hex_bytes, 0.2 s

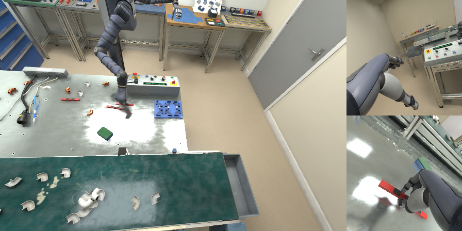R -266 945 714, 0 100 0, -5 0 -100, 4, tips 15 33 124, 16 60 125, 6 44 66, -10 42 59, -21 41 53. L 102 683 1680, -8 82 -57, -40 50 77, 96, tips 15 12 123, 21 -106 124, 4 -106 125, -13 -107 122, -28 -104 102. Base. Camera 1011, 11 83 55, 99 -13 0

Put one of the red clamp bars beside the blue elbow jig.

800800800800800800FFF800800800800800800800800800800800800800800800800800800800800800000800800800800800800800800800800800800800800800A588007FE
